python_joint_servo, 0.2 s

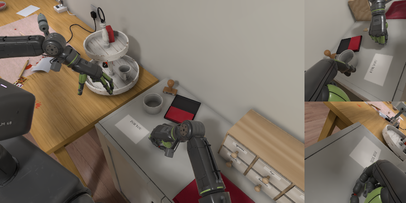R joints 49 44 -56 100 91 -70 -43, 428 -123 841, -5 3 -100, 6 100 3, 0, tips 17 35 106, 19 54 108, 6 43 69, -9 41 61, -21 40 56. L joints 107 64 -102 117 108 -53 1, 416 167 1005, -14 -11 -98, -63 78 0, 96, tips 15 13 123, 24 -106 124, 7 -106 125, -10 -40 66, -21 -39 60. Torso joints 395. Camera 29 -353 1667, 54 36 -76, 55 -83 0
right.servo_j([0.854, 0.774, -0.972, 1.750, 1.582, -1.226, -0.758])
right.gripper.move(0.000)
right.move_thumb(0.017, 0.035, 0.106)
right.move_index(0.019, 0.054, 0.108)
right.move_middle(0.006, 0.043, 0.069)
right.move_ring(-0.009, 0.041, 0.061)
right.move_little(-0.021, 0.040, 0.056)
left.servo_j([1.866, 1.123, -1.778, 2.039, 1.878, -0.918, 0.013])
left.gripper.move(0.096)
left.move_thumb(0.015, 0.013, 0.123)
left.move_index(0.024, -0.106, 0.124)
left.move_middle(0.007, -0.106, 0.125)
left.move_ring(-0.010, -0.040, 0.066)
left.move_little(-0.021, -0.039, 0.060)
torso.move(0.395)

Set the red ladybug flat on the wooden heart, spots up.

right.servo_j([0.861, 0.776, -0.968, 1.758, 1.585, -1.232, -0.749])
right.move_thumb(0.017, 0.036, 0.105)
right.move_index(0.019, 0.054, 0.107)
right.move_ring(-0.010, 0.041, 0.062)
left.move_thumb(0.015, 0.012, 0.123)
left.move_index(0.024, -0.105, 0.125)
left.move_middle(0.007, -0.107, 0.125)
left.move_ring(-0.010, -0.040, 0.065)
left.move_little(-0.022, -0.039, 0.059)
